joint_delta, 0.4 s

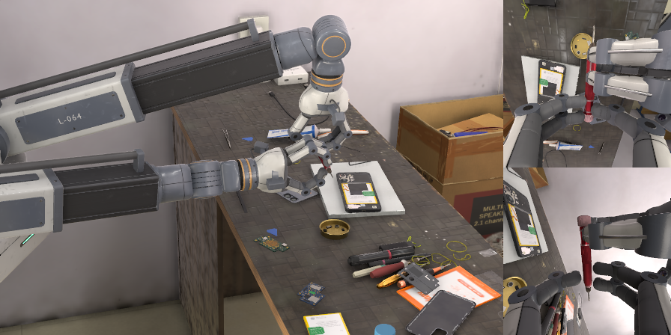R joints -45 84 156 63 14 -51, 663 363 145, 85 53 0, 10 -16 98, 14, tips 0 -16 129, 12 15 131, -12 15 131. L joints 19 106 243 -10 -108 11, 632 407 153, -9 14 -99, -85 -53 0, 6, tips 0 14 129, 12 -9 130, -12 -10 130. Torso joints 440. Camera 944 -1046 875, -26 85 -46, 95 30 1

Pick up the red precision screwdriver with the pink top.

R500500500500500500490t500503500i500494500m500492500 L500500500500500500494t500495497i500504498m500505497
